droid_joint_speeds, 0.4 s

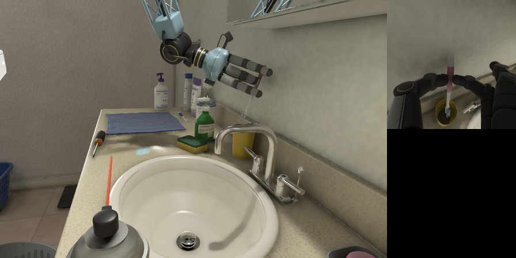R joints 34 47 22 112 37 -59 55, 822 -360 245, 65 -68 -33, -69 -71 11, 6, tips 0 -18 157, 30 95 176, 0 11 160, -30 95 176. Torso joints 569. Camera 250 -875 323, 53 79 -30, 84 -55 4

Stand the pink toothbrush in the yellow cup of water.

[-0.08, 0.26, -0.03, -0.12, 0.07, -0.22, 0.00, 1.00, 0.000, 0.000, 0.000, 0.000, 0.000, 0.000, 0.000, 0.000, 0.000, 0.000, 0.000, 0.000, -0.001]
